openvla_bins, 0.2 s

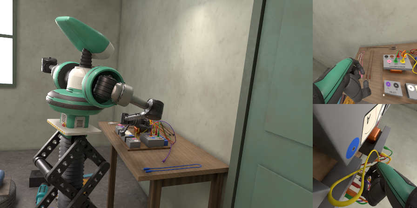R -30 171 1707, 93 37 7, -3 -9 100, 0, tips 15 37 105, 19 57 109, 6 45 63, -10 44 56, -22 42 51. L -307 -60 1879, 16 99 -2, -58 8 -81, 10, tips 17 -29 106, 18 -65 108, 7 -43 74, -10 -40 66, -21 -39 60. Base. Camera 545, 9 -98 -16

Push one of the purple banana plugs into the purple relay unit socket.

128 124 128 128 128 128 1 128 128 128 128 128 128 128 128 128 128 128 128 128 128 128 128 128 128 128 128 128 26 128 128 128 128 128 128 128 128 128 128 128 128 128 128 128 128 128 128
